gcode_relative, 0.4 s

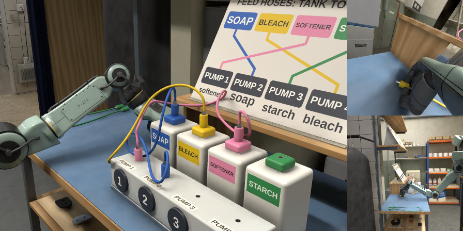R 556 515 -3, 7 24 -97, 99 -9 5, 3, tips 21 39 127, 25 69 129, 8 52 85, -13 49 76. Base. Camera 904 -453 443, -31 89 -32, 94 33 0

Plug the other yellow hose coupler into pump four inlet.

G91 G1 X-6.9 Y0.9 Z20.7 A0.0 B0.0 C0.0 S0.0
M100 (thumb) -0.4 -9.7 6.4
M100 (index) -1.7 8.1 7.1
M100 (middle) 0.0 -0.1 -5.2
M100 (ring) 0.0 1.1 -4.0
